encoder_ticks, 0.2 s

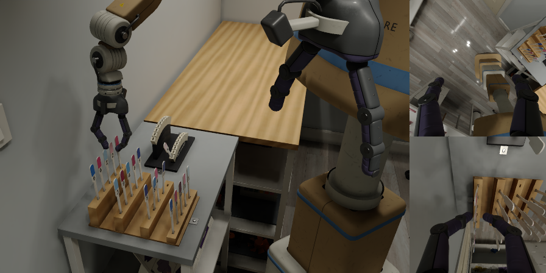R joints 79 48 -116 66 -47 10 -22, 438 -438 166, 11 11 -99, -71 71 0, 18, tips 0 -18 146, 0 17 146. L joints 135 18 -108 96 -84 41 -106, 368 178 537, 0 0 -100, 0 -100 0, 126, tips 0 75 146, 0 -74 147. Torso joints 722. Base. Camera 672 441 770, -43 -72 -54, -87 50 2
2950,2596,729,2796,1510,2162,1793,18,0,-18,146,0,17,146,3579,2255,823,3146,1096,2518,841,126,0,75,146,0,-74,147,722,0,0,2048

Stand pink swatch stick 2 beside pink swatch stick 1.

2950,2597,729,2797,1510,2161,1794,12,0,-13,146,0,13,146,3579,2255,823,3144,1096,2518,840,126,0,75,146,0,-74,147,722,0,0,2048
